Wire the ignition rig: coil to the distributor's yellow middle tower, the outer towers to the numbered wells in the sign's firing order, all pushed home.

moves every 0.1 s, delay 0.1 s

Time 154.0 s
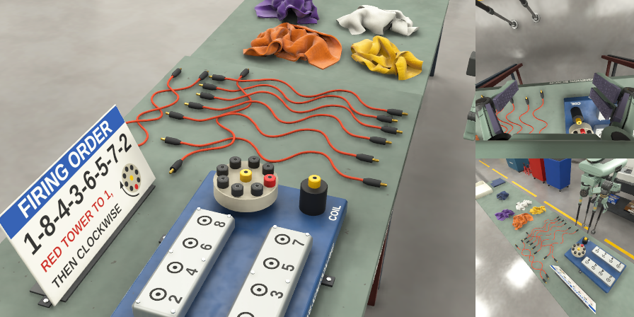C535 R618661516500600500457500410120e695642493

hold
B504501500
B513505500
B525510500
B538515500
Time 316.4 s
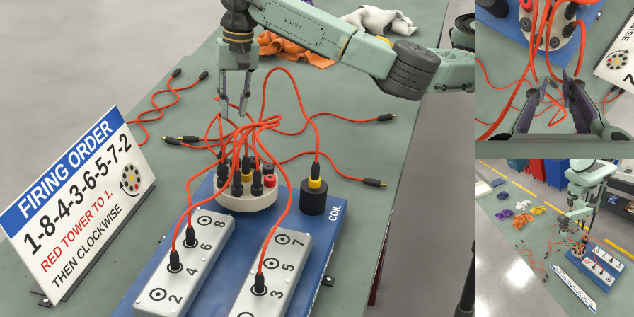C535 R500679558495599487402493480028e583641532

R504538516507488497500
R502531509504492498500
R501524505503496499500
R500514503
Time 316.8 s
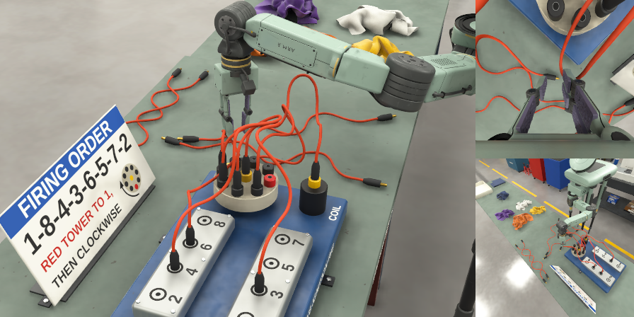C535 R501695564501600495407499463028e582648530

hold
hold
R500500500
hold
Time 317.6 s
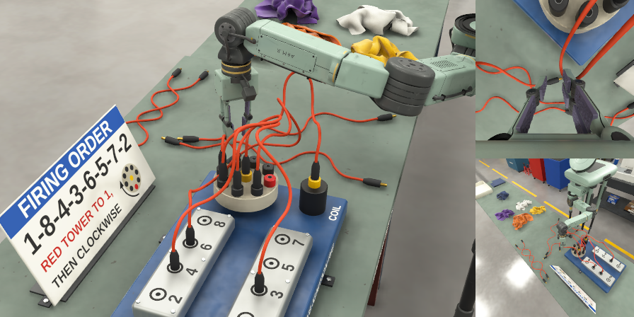C535 R501696564501600495407499463028e582649530

hold
R499500501500508500500
R497500501500517499500
R496499501499527499500
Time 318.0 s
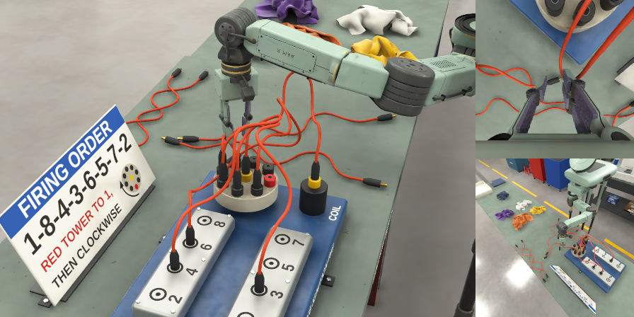C535 R501696564501600495405499469028e582649530

R495499500499534499500
R496498501499537500500
R496498502499538499500
R495498503499539499500
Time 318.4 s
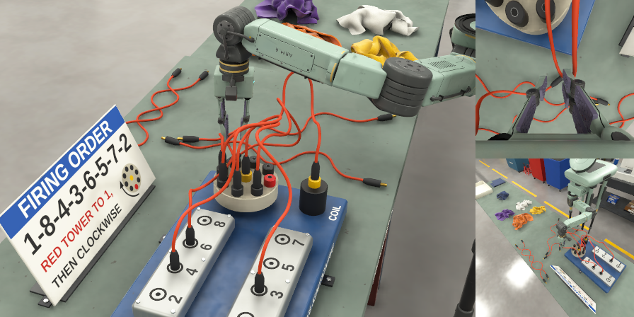C535 R500695564499600493402501521028e581650531

R495499504500538499500
R495500506500539500500
R495500508500539500500
R495499508500539499500
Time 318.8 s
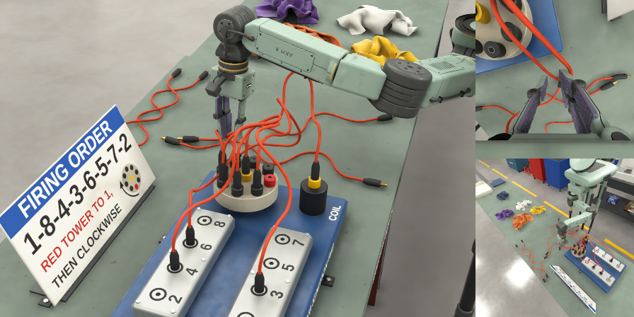C535 R498695563496600493426502567024e581650530

R495499508500540499500
R496498505499539499500
R497498505500538499500
R496498506500538499500
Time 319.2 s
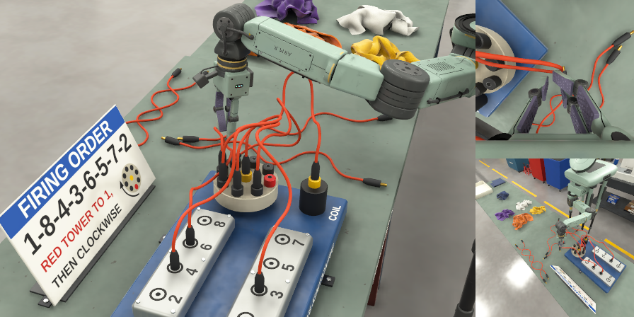C535 R496694566494600494465503593022e580651531

R496498507500539499500
R497498507499539500500
R498498504499537500500
R498498504499537499500
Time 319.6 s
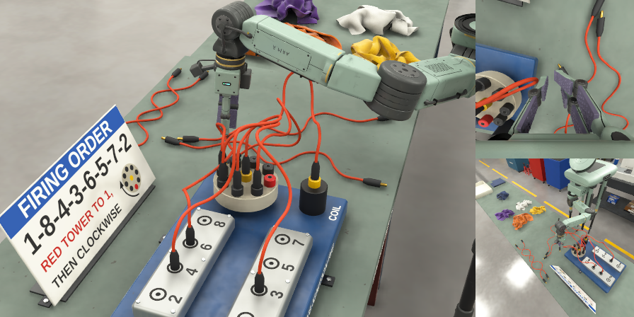C535 R495694568493600497525504597025e579653532

R498498505499536499500
R498498505499536500500
R499499504499536500500e497506501
R500499504499537500500
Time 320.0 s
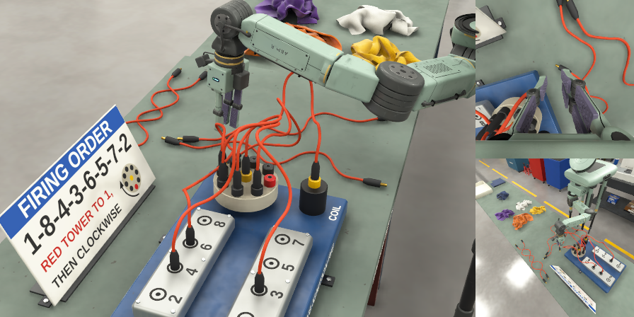C535 R494693570493600500570505571028e578654532

R500500505499537500500
R501500504499536500500
R502501504500536500500
R503501504500536499500e501498500
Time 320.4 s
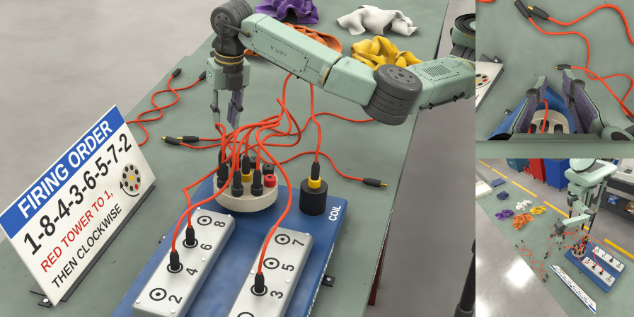C535 R495693572493600502595506532028e577655533

R504502503500536499500e502493500
R505502503500537499500e501496500
R506503503500538499500
R506504503500537498500
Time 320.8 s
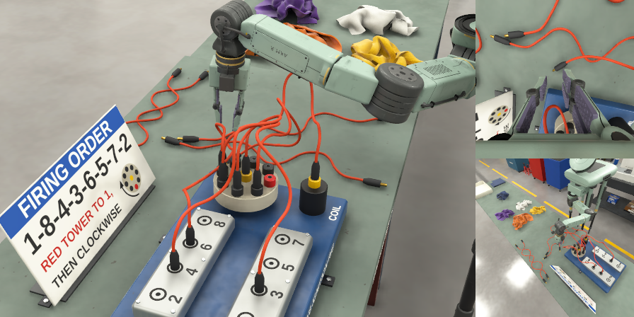C535 R496694573496600505598505480028e578654532

R507506503500537498500e500495501
R507510503500536498500e501494500
R507514502499535498500
R506520502499530498500
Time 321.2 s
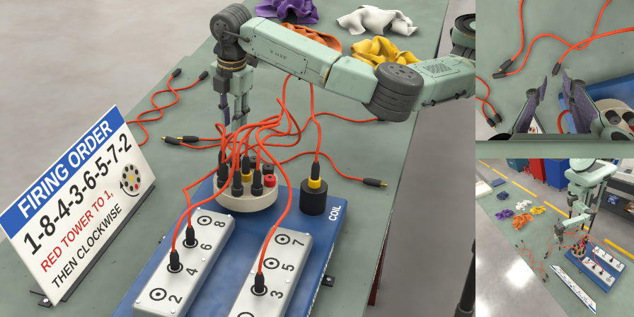C535 R499697574502600505575502434028e578653532

R505524502500524499500
R503524501500515499500
R501521500500507500500
R500514501500503500500
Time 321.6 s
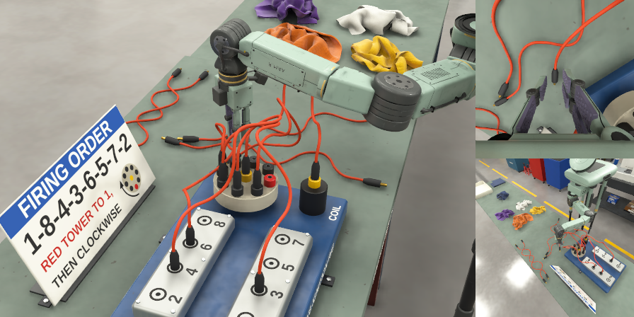C535 R501707575505600503551501414028e577659531

hold
hold
hold
R500513499499500501500
R500525499499501501500
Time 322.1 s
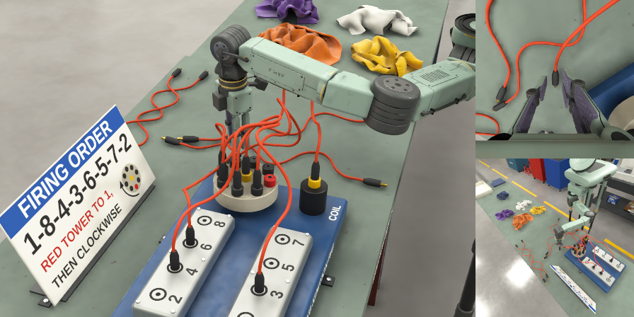C535 R501709575504600503550501414028e578661531

R500526500
R500518500
R500509500
R500503500
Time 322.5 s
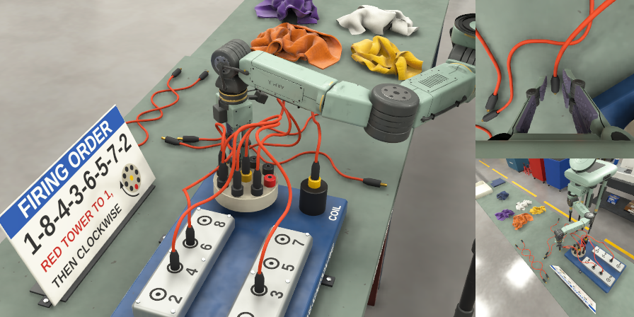C535 R501718575504600502549500413028e578665530

hold
R500500500500500500472
hold
hold
hold
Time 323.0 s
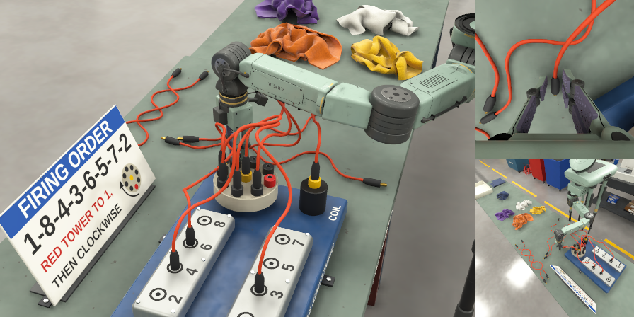C535 R501719575504600502550500413021e578665530

hold
hold
hold
hold
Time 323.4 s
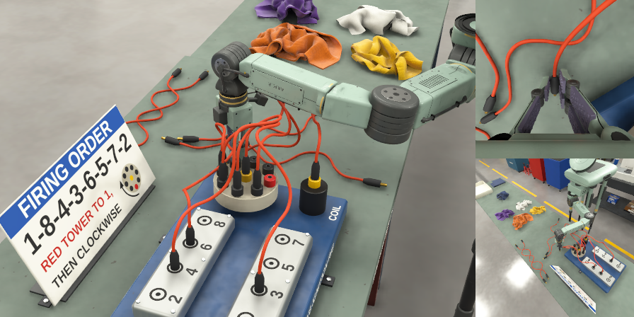C535 R501719575504600502550500413016e578665530

hold
hold
R500485500
R500471500
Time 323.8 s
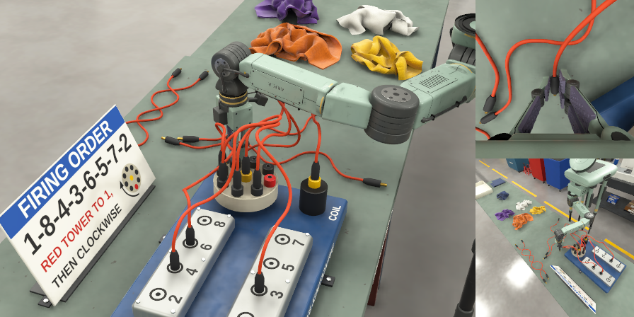C535 R501718575504600502550500413015e578664530

R500464500501499500500
R500468501502497498500
R497474504507490495500
R495480506512483492500
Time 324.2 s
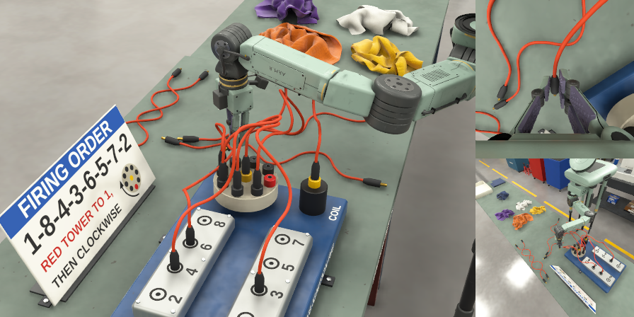C535 R501704575505600505553502415015e577658532

R493488506517478491500
R491492505520476491500
R487491499522475492500
R484487491523476493500
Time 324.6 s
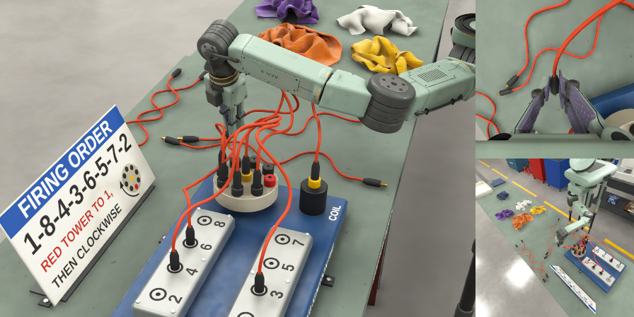C535 R498699577512594532577512437015e575663533

R481483479524477494500
R478480471524479496500
R475475463525480499500
R474473458525480500500
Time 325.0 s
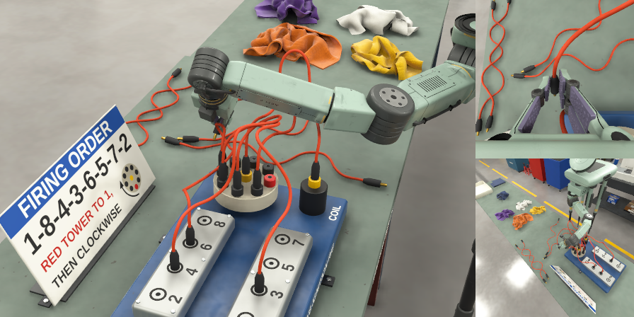C535 R490693570505579561592520467015e575667533

R475472451523478501500
R478473446521476502500
R485475443517474502500
R492477441514472500500
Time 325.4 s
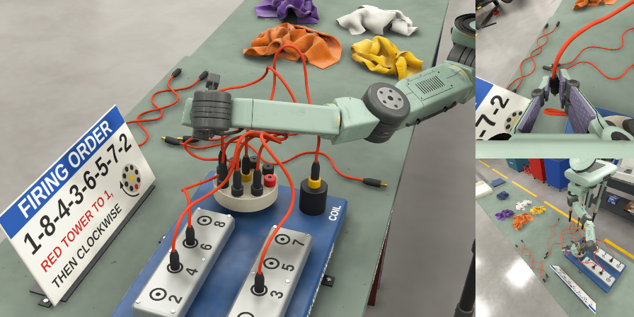C535 R480680548478551583596526510015e575667533

R499480438512468498500
R506484440510467496500
R512487441509467494500
R514490445508468494500
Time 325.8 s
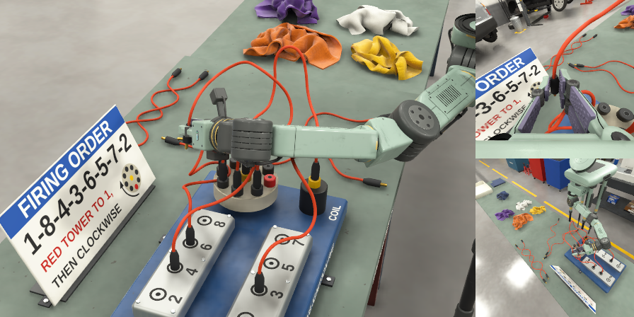C535 R479673526448540575585519549015e588671521

R513494453507472495500
R513498458507475496500
R511503466507480499500
R509508474506485501500
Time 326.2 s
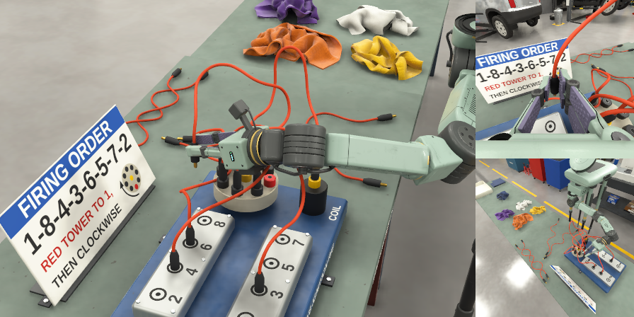C535 R485670506424538553559506581015e608675511

R505518484505491503500e520517495
R503526493504497504500e513522499
R504536497502499504500e510529501
R505540498501500503500
